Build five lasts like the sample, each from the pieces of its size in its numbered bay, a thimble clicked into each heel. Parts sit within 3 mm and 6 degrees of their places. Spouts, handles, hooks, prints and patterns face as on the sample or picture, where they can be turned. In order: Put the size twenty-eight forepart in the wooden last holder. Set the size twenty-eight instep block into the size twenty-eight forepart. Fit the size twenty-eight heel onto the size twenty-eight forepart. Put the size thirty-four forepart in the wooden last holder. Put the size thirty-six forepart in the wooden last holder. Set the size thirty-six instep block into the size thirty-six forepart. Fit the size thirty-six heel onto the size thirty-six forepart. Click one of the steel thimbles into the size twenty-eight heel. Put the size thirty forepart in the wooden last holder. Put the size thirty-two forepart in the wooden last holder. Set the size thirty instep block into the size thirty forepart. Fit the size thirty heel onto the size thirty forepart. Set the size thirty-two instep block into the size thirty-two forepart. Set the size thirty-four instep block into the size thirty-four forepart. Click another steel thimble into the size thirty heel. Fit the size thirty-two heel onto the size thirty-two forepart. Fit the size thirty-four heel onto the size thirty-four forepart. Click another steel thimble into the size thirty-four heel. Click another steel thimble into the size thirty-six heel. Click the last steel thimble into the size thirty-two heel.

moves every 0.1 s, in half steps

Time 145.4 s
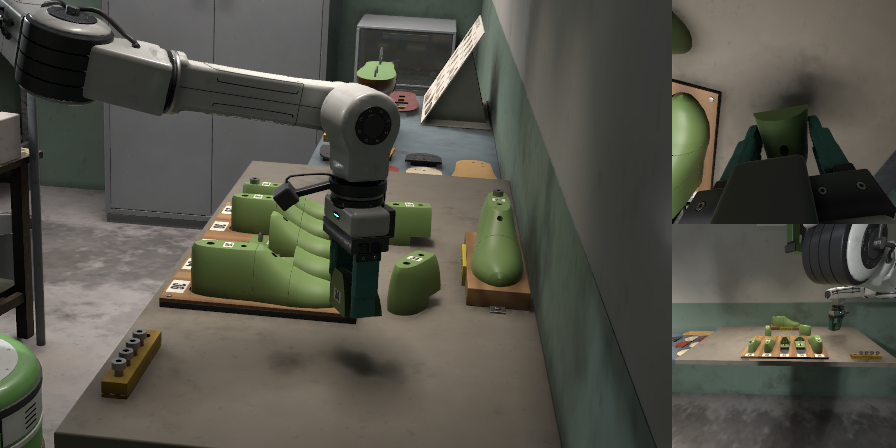C518 R510622558501600499534499406060e426549548

R461466596502520502500e478490484
R461474598502520500500e485496489
R461478598500520500500e491498495
R459480598500520502500e500500500
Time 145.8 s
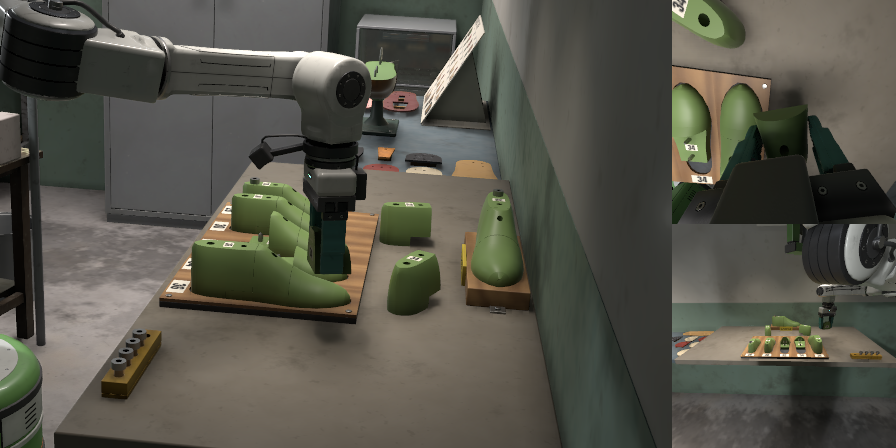C518 R501617578501600499520499402060e422548546

R459482600502520502500e502504502
R459484598502520500500e507506505
R461488600500520500500e515506511
R459494600500520500500e522512516
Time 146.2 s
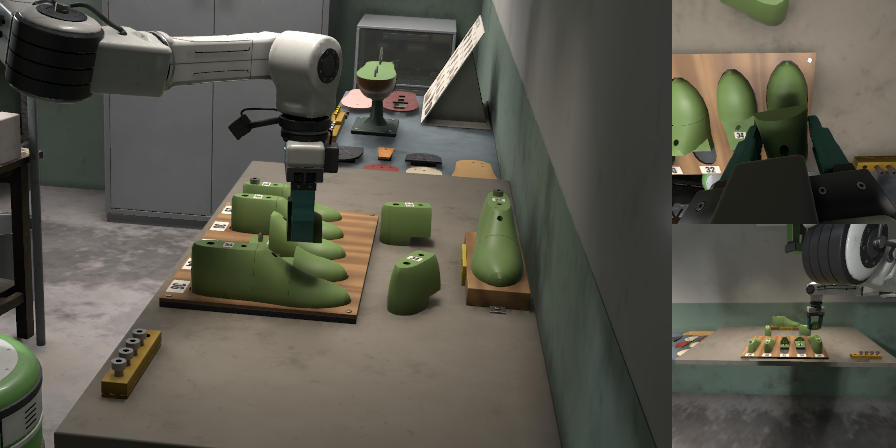C518 R492614599500600499505499400060e424549547

R459502598502520500500e524518520
R462518590502518500500
R467534578500516502500
R477546554500512502500
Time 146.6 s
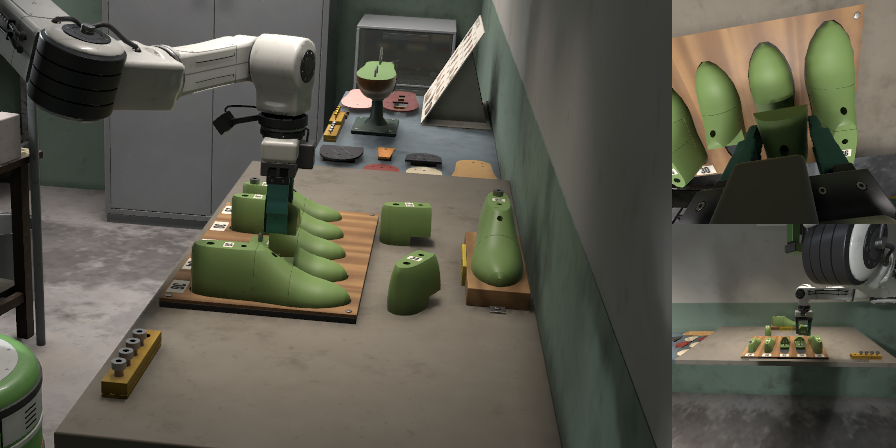C518 R485619617500600500492500400060e429555552

R489546529
R497530510
hold
hold
hold
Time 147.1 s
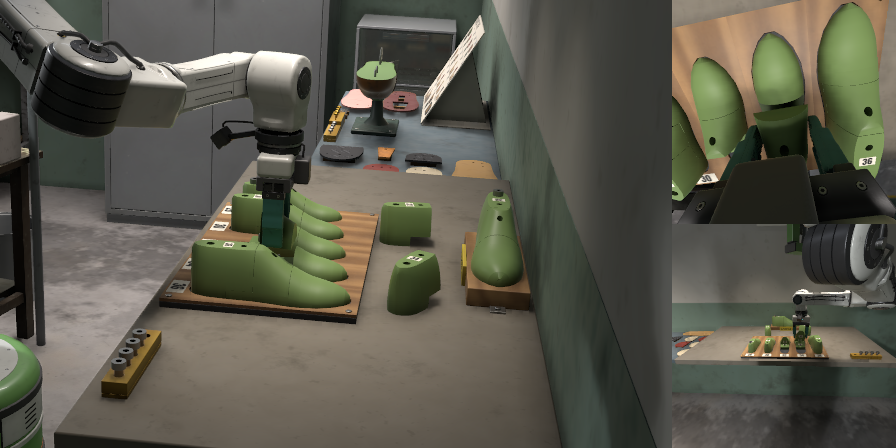C518 R484625620500600500491500400060e429559554

R502516500
R502532500e498512504
R502534500e498512504
R502526500
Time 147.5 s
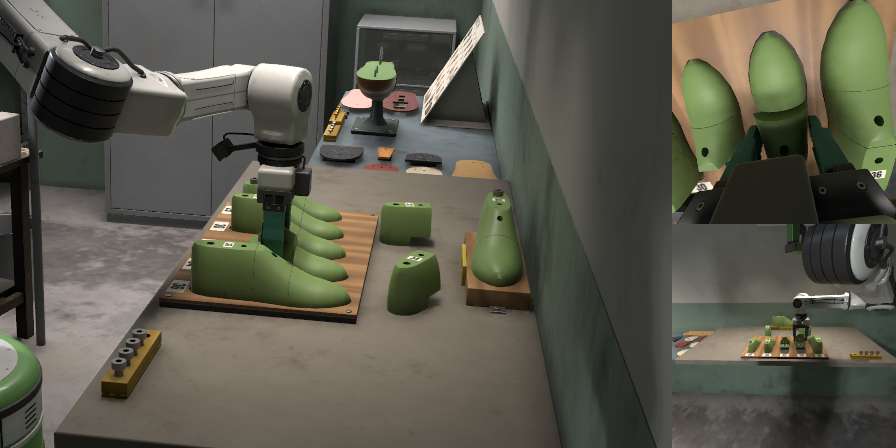C518 R484630619500600500491500400060e429561555

R502520500500502498500
R500518500
R500514500500500500500
hold
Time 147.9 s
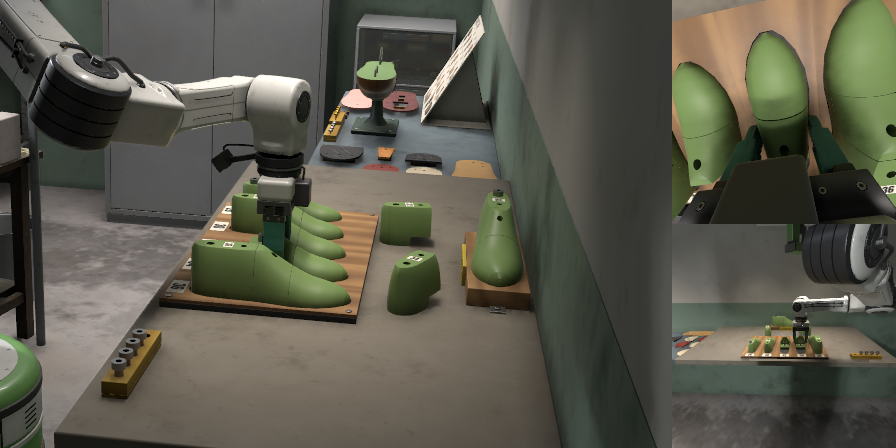C518 R485633619501600500491500400060e429563555

hold
hold
R500502500500500500510
R500500500500500500509
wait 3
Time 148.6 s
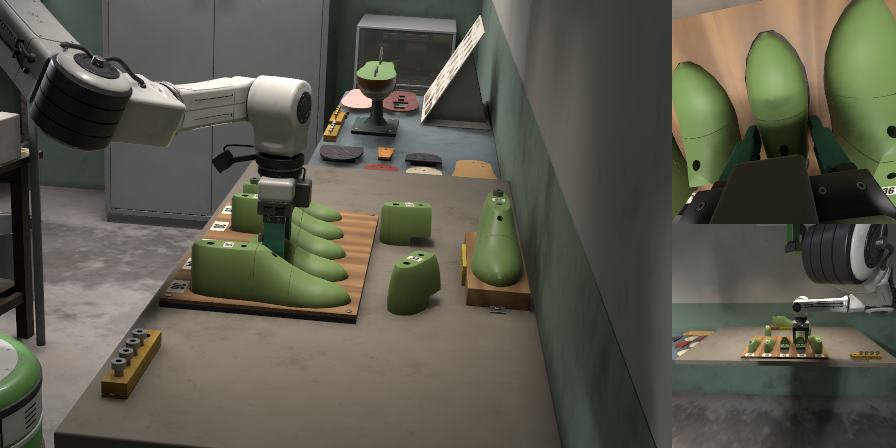C518 R485633619500600500491500400066e429563555

hold
hold
hold
R498478500
R498454500
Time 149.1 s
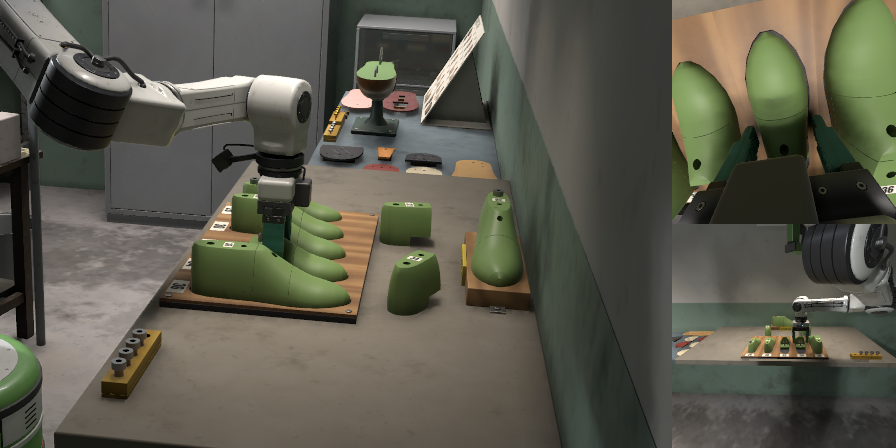C518 R485632619500600500491500400069e429563555

R497432494500498500500e503460486
R492424485500492500460e498450480
R480430462500476500500
R466446437500460502500
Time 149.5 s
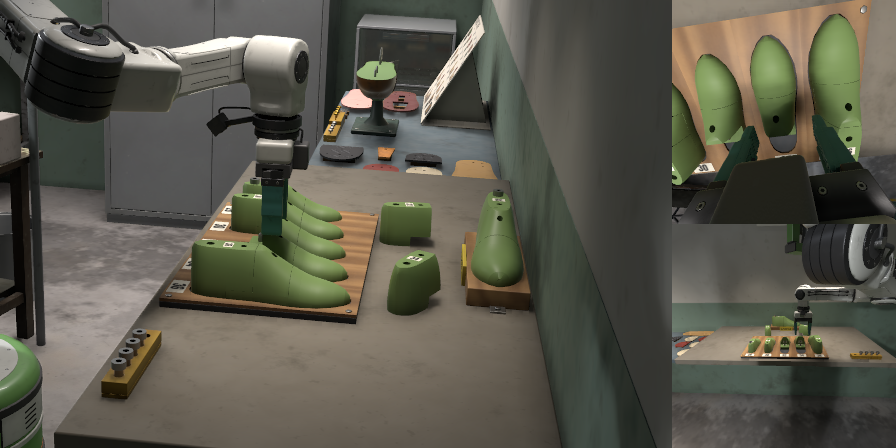C518 R483617615501600500499500400069e427554550

R456466418500450502500
R453482410500446500500
R451496406500442500500e411468454
R449504404500442502500e410468460
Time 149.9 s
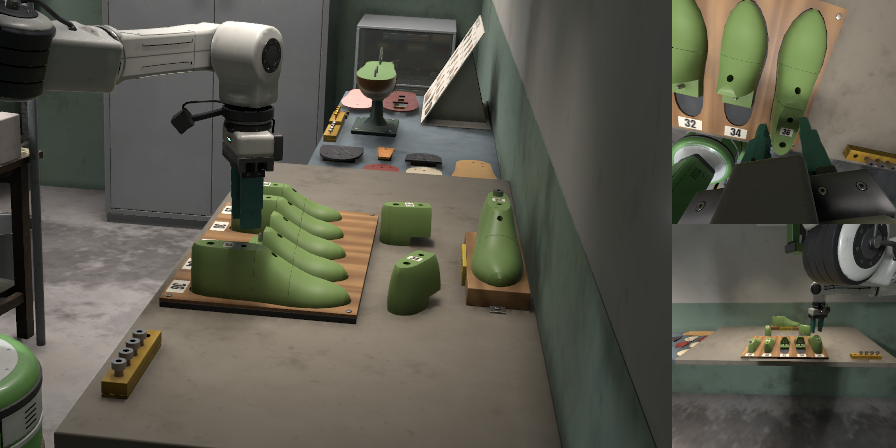C518 R473613597501600500538500407033e409546539

R451506404498442502500e410470466
R451510406498442500500e411480474
R451512406500442500500e408480479
R451514406500442500500e412476484
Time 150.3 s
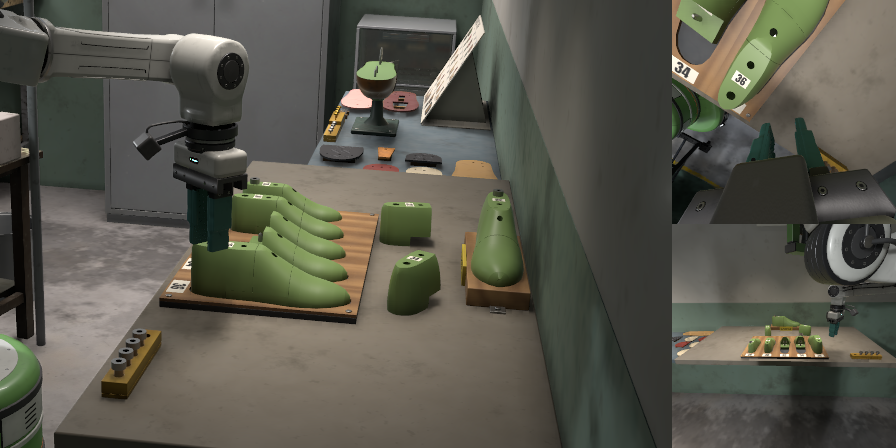C518 R464614579500600500569500427029e390541533

R451514406500440500500
R451518408500442500500
R453522410500444500500
R456526416498446500500
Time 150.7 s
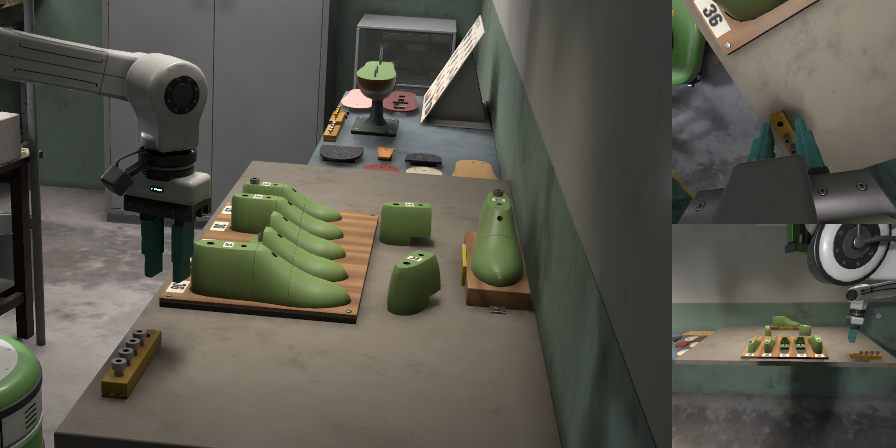C518 R452619556500600501595500467029e373538531

R466530435498458500500
R476532456500472500500e480500502
R488522479500486500500
R497506492
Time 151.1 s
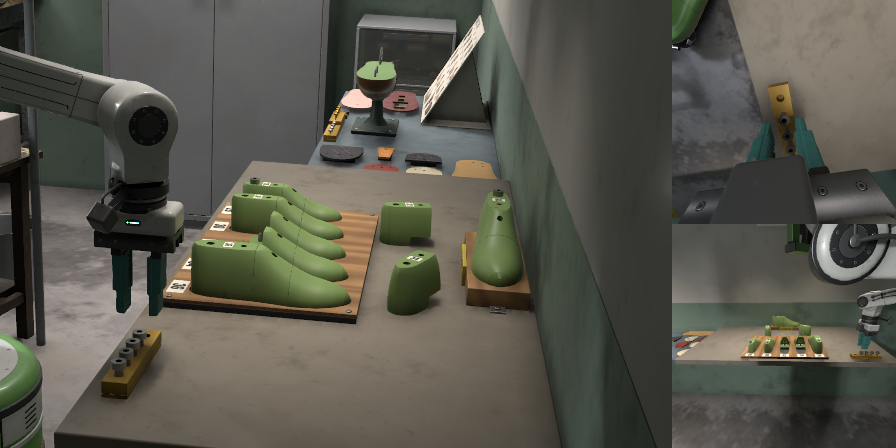C518 R447625546500600500599500489029e367537532

hold
hold
R500514500
R500528500
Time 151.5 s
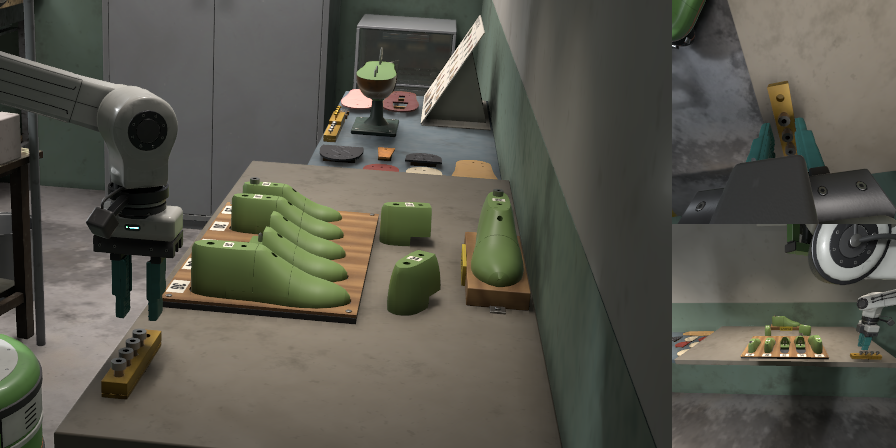C518 R447627546500600500599500489029e367538532

R500534500
R500528502500500500471
R500520500
R500510500
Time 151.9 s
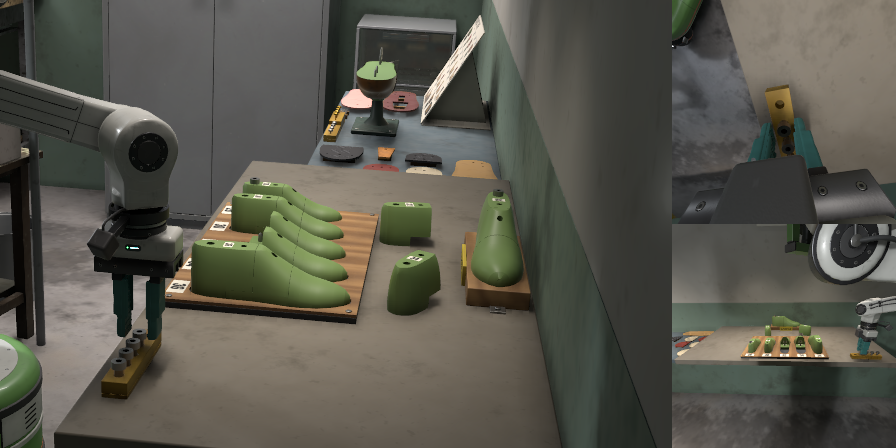C518 R447632546500600500599500489022e368542532

R500504500
hold
hold
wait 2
R500478504
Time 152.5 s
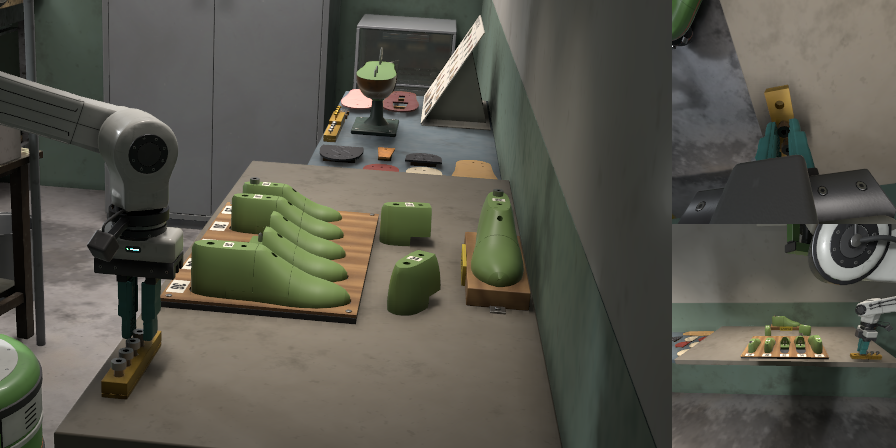C518 R447633546500600500599500489015e368543532

R503454508
R512430521
R520420540e522452496
R530424561e538454494
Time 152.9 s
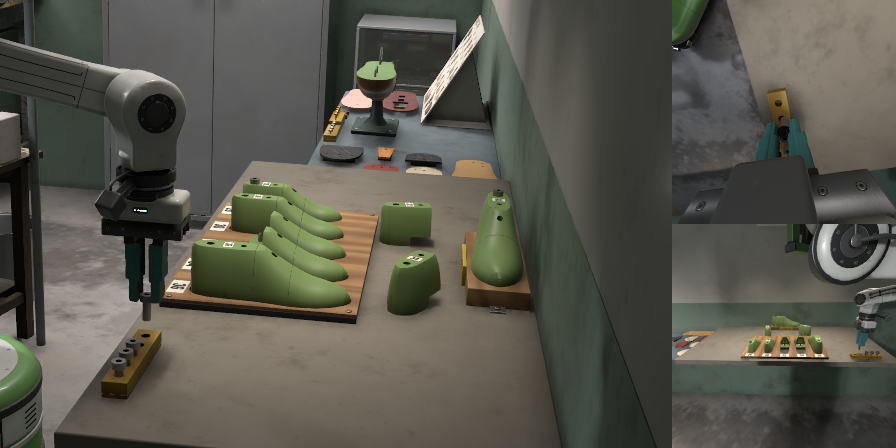C518 R449619550500600500599500489015e369535531

R536438579e550468497
R541456590e564484500
R539470597e573496503
R540482601e581502506
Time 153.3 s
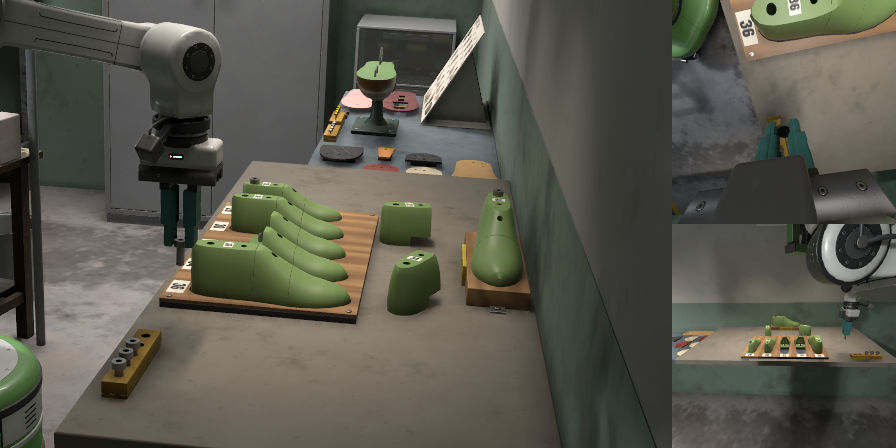C518 R457609569500600500599500490015e382531531

R536490603e585508510
R534496605e590510515
R530500606e592512521
R528498608
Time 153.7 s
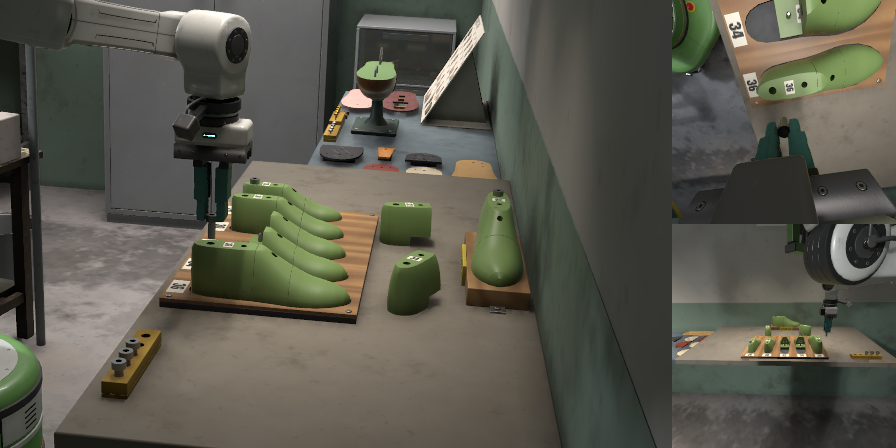C518 R465608591500600500599500489015e402532535

R525498608
R520500607
R518500607
R515498609
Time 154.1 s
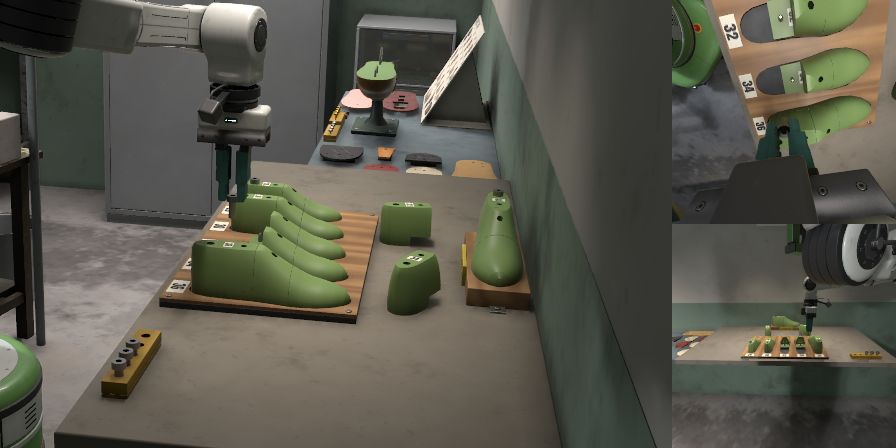C518 R469608614500600500599500489015e422536544

R511498609e588512560
R507500610502500500500e585508566
R505500610
R501502610
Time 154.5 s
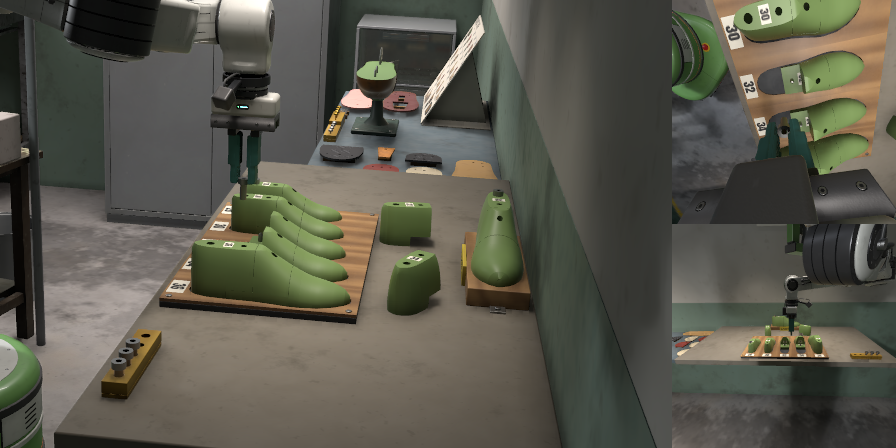C518 R471608638500600500599500489015e440539558

R498504609
R494510607
R492514601e556516585
R492522579e541516570
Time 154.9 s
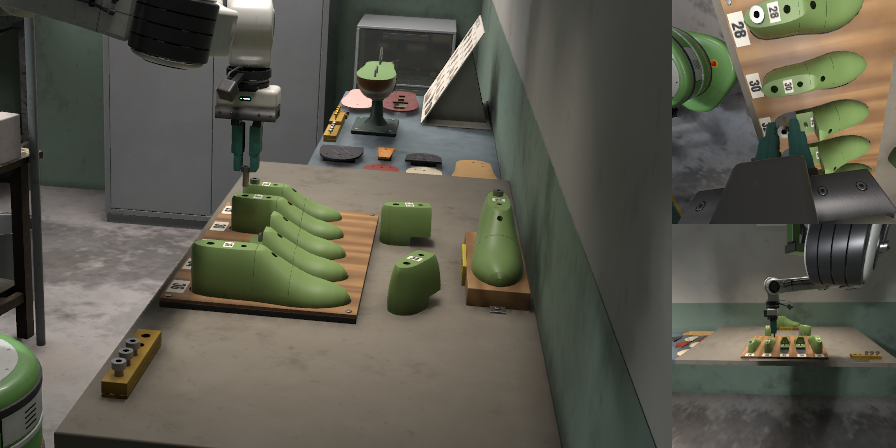C518 R470610661500600500599500489015e454543577

R493528555
R497520526
hold
hold
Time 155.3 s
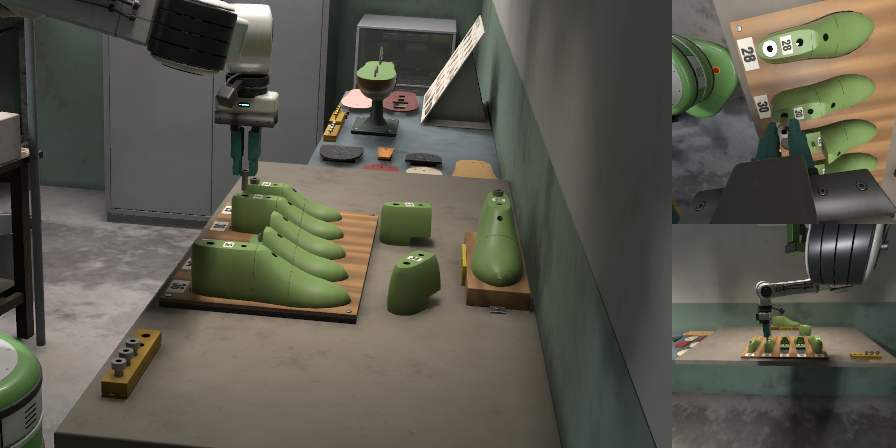C518 R469614668500600500599500489015e457546583

R500500502506500497500
R502504502510500497500
R502506500
R502508500504500500500
